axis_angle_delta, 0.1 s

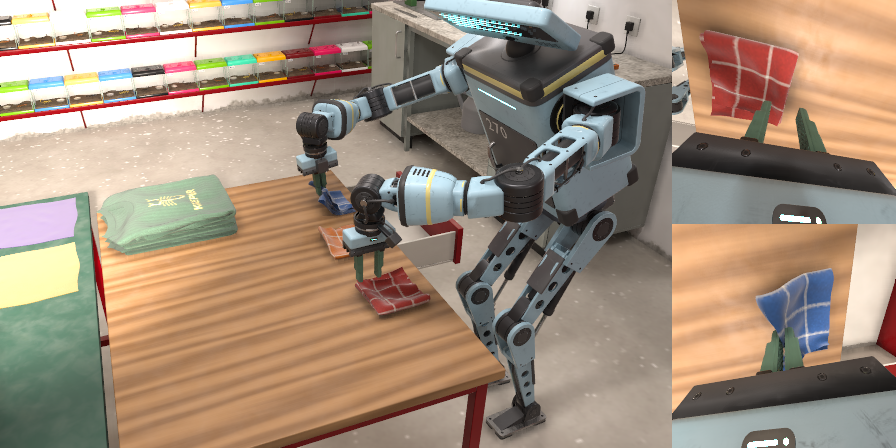R 558 -265 839, -10 -1 -100, -99 -7 10, 5. L 615 218 860, 0 0 -100, 100 3 0, 36. Base. Camera 1106 1312 1693, -30 -81 -50, -93 36 -2

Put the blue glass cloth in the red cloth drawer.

right position: -0.8 -0.1 1.3; rotation: -0.26 0.90 -0.35 0.7; gripper: 0.4
left position: 0.0 0.0 0.0
base: 0.0 0.0 0.0
